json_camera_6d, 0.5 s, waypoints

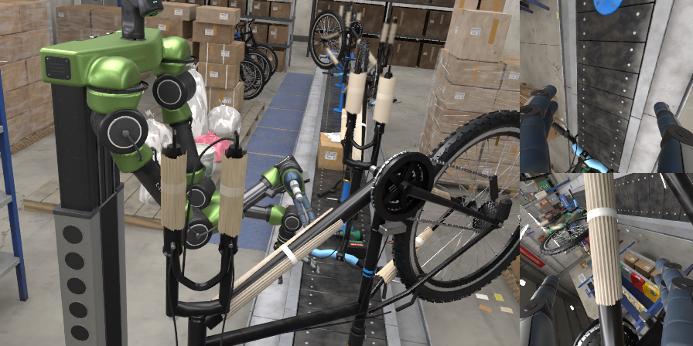R 122 109 1303, 24 71 -66, 29 60 75, 126, tips 0 -75 146, 12 74 147, -12 74 147. L 143 377 1799, 40 87 28, -90 33 28, 126, tips 0 75 145, 12 -74 147, -12 -74 147. Camera 1855, 8 -92 -38
{"right": {"position": [0.122, 0.109, 1.303], "rotation": [-0.928, 0.369, 0.061, 0.287, 0.597, 0.749], "gripper": 0.126, "thumb": [0.000, -0.075, 0.146], "index": [0.012, 0.074, 0.147], "middle": [-0.012, 0.074, 0.147]}, "left": {"position": [0.143, 0.377, 1.799], "rotation": [-0.150, 0.364, -0.919, -0.903, 0.327, 0.277], "gripper": 0.126, "thumb": [0.000, 0.075, 0.145], "index": [0.012, -0.074, 0.147], "middle": [-0.012, -0.074, 0.147]}}

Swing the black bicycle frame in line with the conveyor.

{"right": {"position": [0.121, 0.110, 1.300], "rotation": [-0.928, 0.369, 0.061, 0.287, 0.597, 0.749], "gripper": 0.126, "thumb": [0.000, -0.074, 0.146], "index": [0.012, 0.073, 0.147], "middle": [-0.012, 0.073, 0.147]}, "left": {"position": [0.142, 0.376, 1.798], "rotation": [-0.150, 0.365, -0.919, -0.903, 0.328, 0.278], "gripper": 0.126, "thumb": [0.000, 0.075, 0.145], "index": [0.012, -0.074, 0.147], "middle": [-0.012, -0.074, 0.147]}}
